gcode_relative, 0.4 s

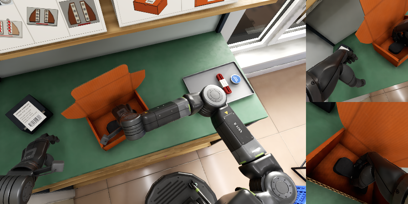R 568 12 872, -1 0 -100, 100 -8 -1, 42, tips 15 11 125, 21 68 126, 4 68 127, -13 65 121, -27 59 109. L 566 260 991, -3 -11 -99, -96 28 0, 73, tips 15 -3 124, 21 -91 126, 4 -91 125, -12 -91 122, -28 -93 108. Base. Camera 308 65 1652, 29 -26 -92, -61 -79 3

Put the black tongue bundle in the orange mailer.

T1 G91 G1 X0.0 Y0.0 Z0.0 A0.0 B0.0 C0.0 S55.4
T1 M100 (thumb) -1.5 -33.9 4.5
T1 M100 (index) 0.5 35.3 3.9
T1 M100 (middle) -0.2 28.6 2.6
T1 M100 (ring) 0.1 23.1 2.4
T1 M100 (little) -1.2 29.7 0.2
T2 G91 G1 X0.0 Y0.0 Z0.0 A0.0 B0.0 C0.0 S73.1
